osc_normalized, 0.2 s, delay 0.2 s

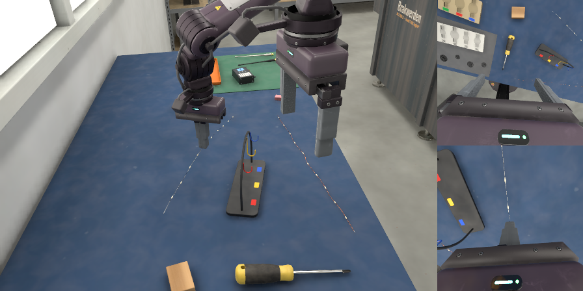R 591 -410 917, 0 0 -100, 84 -54 0, 0. L 497 -49 1153, 0 0 -100, 0 -100 0, 110. Camera 698 374 1428, -15 -82 -55, -97 22 -7

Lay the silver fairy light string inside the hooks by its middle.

[0.001, 0.000, 0.086, 0.000, 0.000, 0.000, 1.00, 0.000, 0.000, 0.000, 0.000, 0.000, 0.000, -1.00]
